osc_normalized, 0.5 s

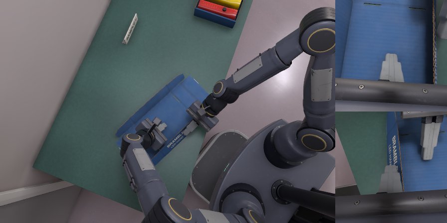R 388 56 46, 8 76 -64, 99 -11 0, 0. L 475 98 17, -7 -58 -81, -99 12 0, 0. Base. Camera 375 175 972, 13 -14 -98, -77 -64 -1

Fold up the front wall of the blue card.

[-0.309, -0.414, -0.038, -0.072, -0.003, 0.092, 1.00, 0.000, 0.000, 0.000, 0.000, 0.000, 0.000, 1.00, 0.000, 0.000, 0.000]
